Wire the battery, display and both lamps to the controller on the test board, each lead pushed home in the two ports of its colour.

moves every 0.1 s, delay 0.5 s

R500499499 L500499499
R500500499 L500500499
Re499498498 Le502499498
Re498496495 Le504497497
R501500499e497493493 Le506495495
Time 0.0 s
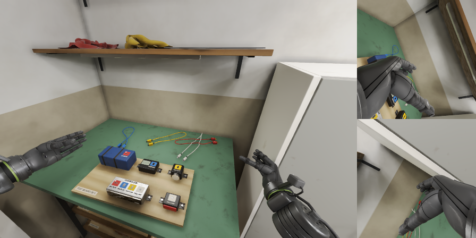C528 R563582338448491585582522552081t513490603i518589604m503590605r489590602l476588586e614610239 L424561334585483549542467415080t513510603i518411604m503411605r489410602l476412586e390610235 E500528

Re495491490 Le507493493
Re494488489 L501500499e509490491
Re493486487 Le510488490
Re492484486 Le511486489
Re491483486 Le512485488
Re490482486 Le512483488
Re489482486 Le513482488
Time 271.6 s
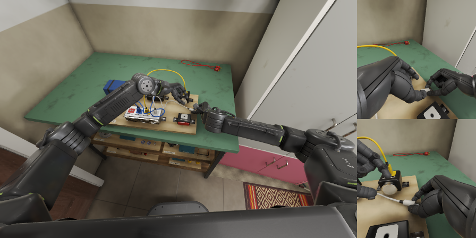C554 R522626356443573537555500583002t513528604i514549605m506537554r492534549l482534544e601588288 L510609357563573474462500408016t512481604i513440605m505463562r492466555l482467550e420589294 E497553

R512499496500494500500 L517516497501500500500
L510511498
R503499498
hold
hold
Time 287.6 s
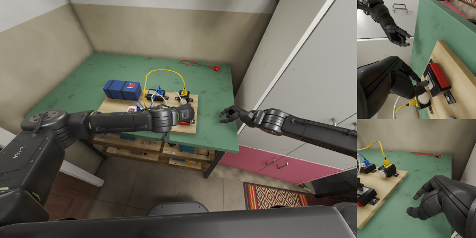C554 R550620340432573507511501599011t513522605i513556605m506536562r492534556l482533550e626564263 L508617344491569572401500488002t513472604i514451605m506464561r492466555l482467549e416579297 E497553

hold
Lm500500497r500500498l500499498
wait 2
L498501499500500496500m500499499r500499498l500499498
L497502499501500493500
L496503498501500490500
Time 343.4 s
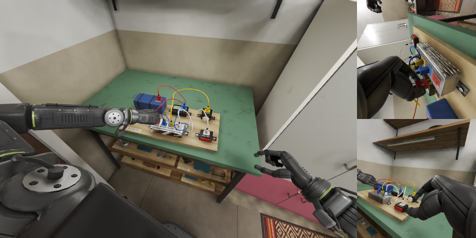C546 R563598299433561543506446584011t513522605i513556605m506536562r492534556l482533550e624572195 L475614362523558578404501528007t513476604i513448605m506462552r492464547l482465543e390552296 E529546

Le500499500
Le500499500
Le500499500
Le500499500
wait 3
R500501499
R500505499e500505500 L500498499e500501499
R500509499e500510500 Le499503498
R500514499e500515500 Le499506497
R500512499e501514501 Le499507497
Re501510501 Le499506497
Re502506501 Le499506497
Re503504501 Le499506497
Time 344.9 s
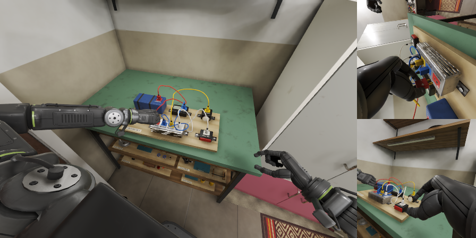C546 R563598299433561543506446584011t513522605i513556605m506536562r492534556l482533550e624572195 L475614362523558578404501528007t513476604i513448605m506462552r492464547l482465543e390552296 E529546

Re503503501 Le499506497
Re503503501 Le499506497
Re503503501 Le499506497
Re503503501 Lt499488497i502514495e499506497
Re503503501 Le499506497
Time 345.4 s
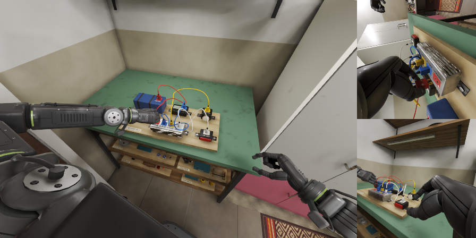C546 R563601299433561544506446584011t513522605i513556605m506536562r492534556l482533550e624575195 L475613362523558578404501528007t513476604i513448605m506462552r492464547l482465543e390552295 E529546

Re503503501 Le499506497
Re503503501 Lt501487496e499506497
Re503503501 Le499506497
Re503503501 Le499506497
Re503503501 Le499506497
Re503503501 Lt503486496e499506497
Re503503501 Le499506497
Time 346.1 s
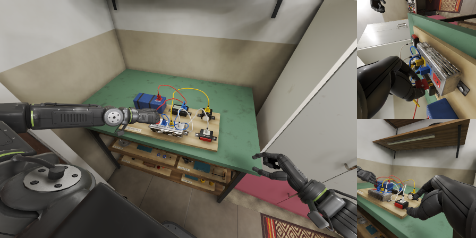C546 R563601299433561544506446584011t513522605i513556605m506536562r492534556l482533550e624575195 L475613362523558578404501528008t511476604i513449605m506462552r492464547l482465543e390552295 E529546

Re503503501 Le499506497
Re503503501 Le499506497
Re503503501 Le499506497
L500499499500500500500
hold
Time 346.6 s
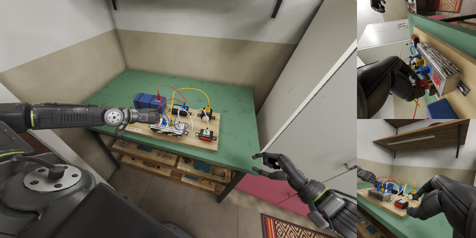C546 R563601299433561544506446584011t513522605i513556605m506536562r492534556l482533550e624575195 L475613362523558578404501528008t511476604i513449605m506462552r492464547l482465543e390552295 E529546

hold
L500501500501499498500
L500503500502498497500
L500505500502498496500
L499506500502498497500
L499505499
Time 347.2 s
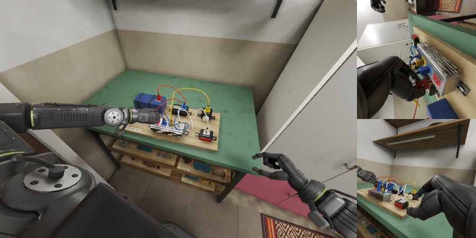C546 R563601299433561543506446584011t513522605i513556605m506536562r492534556l482533550e624575195 L475613362523558578404501528008t512476604i513449605m506462552r492464547l482465543e390552295 E529546

L499503499501500499500
hold
hold
L500499499
hold
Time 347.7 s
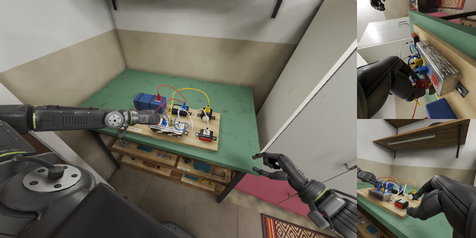C546 R563601299433561543506446584011t513522605i513556605m506536562r492534556l482533550e624575195 L475614362523555580403504525008t512476604i513449605m506462552r492464547l482465543e390552296 E529546

hold
hold
hold
L500500499500500499500
hold
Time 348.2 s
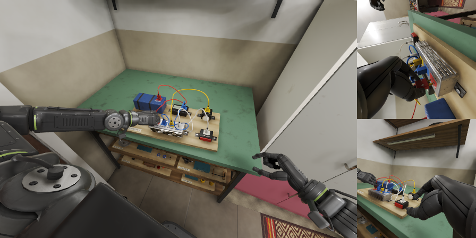C546 R563601299433561543506446584011t513522605i513556605m506536562r492534556l482533550e624575195 L475615362524555580403504525008t512476604i513449605m506462552r492464547l482465543e390553296 E529546

hold
L500501499
L500503499
L500505499
Lt503486496i502512496
hold
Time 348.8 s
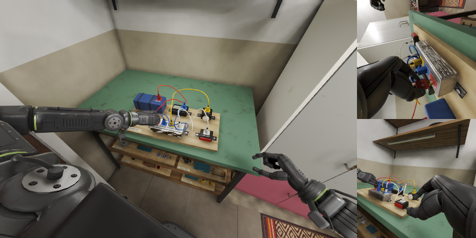C546 R563601299433561543506446584011t513522605i513556605m506536562r492534556l482533550e624575195 L475615362524555580403505525008t512476604i513449605m506462552r492464547l482465543e390553296 E529546

hold
Lt504483495i503515494
Lt504481494i503518493
Lt504478492i504520491
L499501499500499499500t505472489i505525488
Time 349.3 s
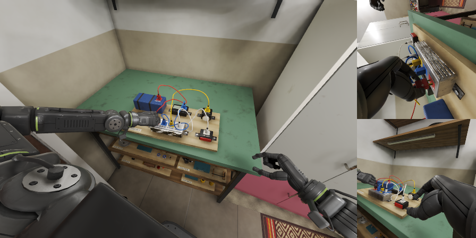C546 R563601299433561543506446584011t513522605i513556605m506536562r492534556l482533550e624575195 L475616362524555580403505526008t512476604i513449605m506462552r492464547l482465543e391553296 E529546

L498502500500499497500t505468486i506529485
L498504500499499495500
L498505500498500493500i506529484
L499506500498500493500
L499507499498501493500
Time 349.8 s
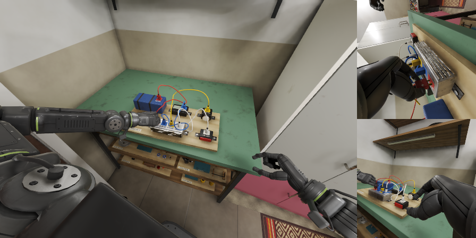C546 R563601299433561543506446584011t513522605i513556605m506536562r492534556l482533550e624575196 L475616362524555580403505526007t512476604i513449605m506462552r492464547l482465543e391554296 E529546

L499508500498500494500
L498508500
L498509500498500497500t509470486
L498509501
L499510501
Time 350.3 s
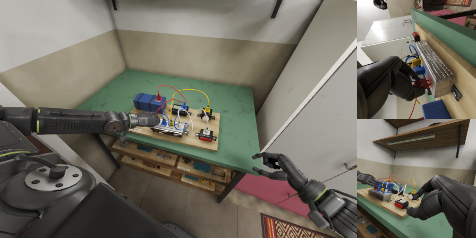C546 R563601299433561543506446584011t513522605i513556605m506536562r492534556l482533550e624575196 L474617362527554580404511525006t511475604i513449605m506462552r492464547l482465543e391554297 E529546

L499510501
Lt511472487
hold
hold
hold
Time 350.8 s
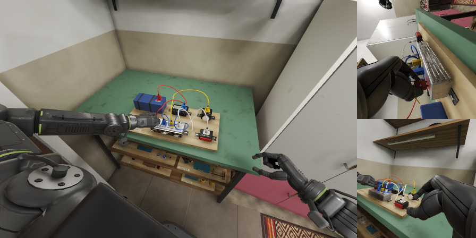C546 R563601299433561543506446584011t513522605i513556605m506536562r492534556l482533550e624575196 L474619363530553579405518525005t509473604i513448605m506462552r492464547l482465543e391555298 E529546

L500505501500500501500t507485495i503517494
L500503500500500502500t501500500i500501500
L501502500500500504500t500501500i500499500
L501500500500500504500t500502500i500499500
L501498498501500504500t500502500i500499500
L500496495501500504500t500502500i500498500
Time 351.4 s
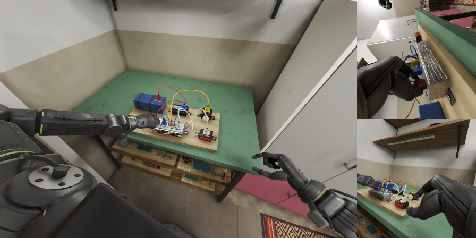C546 R563601299433561543506446584011t513522605i513556605m506536562r492534556l482533550e624575196 L474620363531553579405518525005t509473603i513448605m506462552r492464547l482465543e391555298 E529546

L497493490501500503500t502508500i500493499m500501504r500501503l500501503
L494489484t503506501m500500505
L490481478501501503500t503505501i500496500m500500506r500501506l500501505
L486472474500501506500m500500505r500501504e488474472
L480463477498498510500t502500500m500500504r500500503e486471463
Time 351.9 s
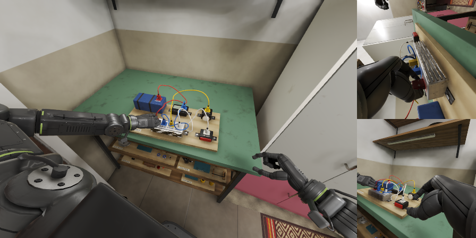C546 R563601299433561543506446584011t513522605i513556605m506536562r492534556l482533550e624574195 L474620362528554579404514525010t508476604i513445606m506462552r492464547l482465543e391555297 E529546

L474457483495494513500m500500503r500500502l500500501e486472457
L469456490493490515500l500500501e487480455
L466456496492486516500r500500502e490485460
L464458498492483515500e493489465
L463460498493481515500r500501501l501501501
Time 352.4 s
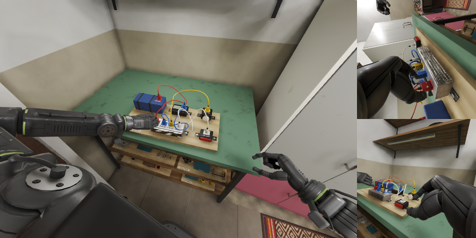C546 R563601299433561543506446584011t513522605i513556605m506536562r492534556l482533550e624575195 L471614355526555579404508525020t511483605i513439605m506463560r492466553l482466548e389549292 E529546

L463462496494480514500
L465465494496481513500
L470470493497483510500
L476475494498486508500
L485484495499490505500
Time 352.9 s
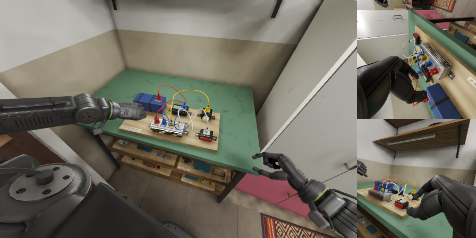C546 R563601299433561543506446584011t513522605i513556605m506536562r492534556l482533550e624574196 L460599353505564576401493513019t513483604i513439606m506463562r492466555l481466549e384541277 E529546

L492491497
hold
hold
hold
hold
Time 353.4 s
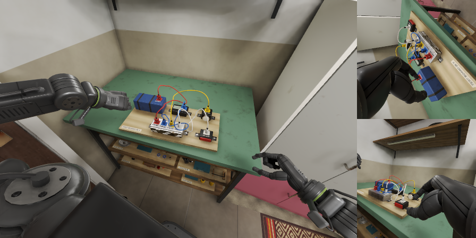C546 R563602299433561543506446584011t513522605i513556605m506536562r492534556l482533550e624575196 L445586351475568569403476489019t513483604i513439606m506463562r492466555l482467550e384537267 E529546

hold
hold
hold
hold
hold
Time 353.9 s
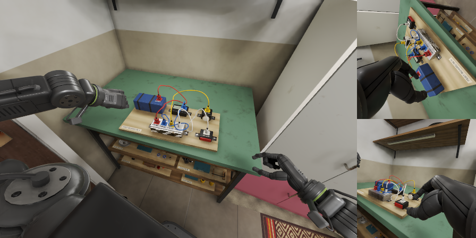C546 R563602299433561543506446584011t513522605i513556605m506536562r492534556l482533550e624575196 L444585350472567568404475486019t513483604i513439606m506463562r492466555l482467550e384536266 E529546

hold
hold
hold
hold
hold
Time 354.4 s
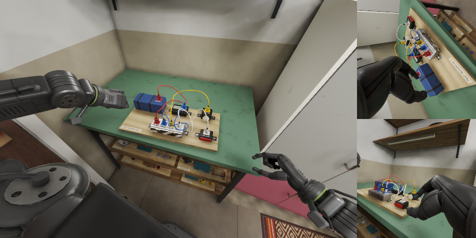C546 R563602299433561543506446584011t513522605i513556605m506536562r492534556l482533550e624575196 L444585350472567568404475486019t513483604i513439606m506463562r492466555l482467550e384536266 E529546

done
